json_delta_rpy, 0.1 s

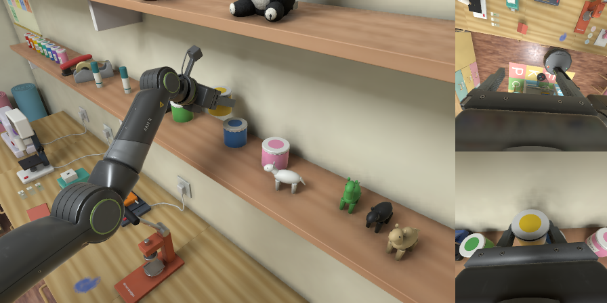R 877 -96 675, 87 -3 -49, -4 -100 0, 63. L 395 565 770, 0 0 -100, 0 -100 0, 110. Camera 320 -597 1034, 62 53 -58, 64 -77 -3

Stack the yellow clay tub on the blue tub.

{"right": {"position": {"x": -1.5, "y": -14.4, "z": -2.1}, "rotation": {"roll": 0.0, "pitch": 0.1, "yaw": -0.9}, "grip": 0.55}, "left": {"position": {"x": 0.3, "y": -0.5, "z": 0.1}}}
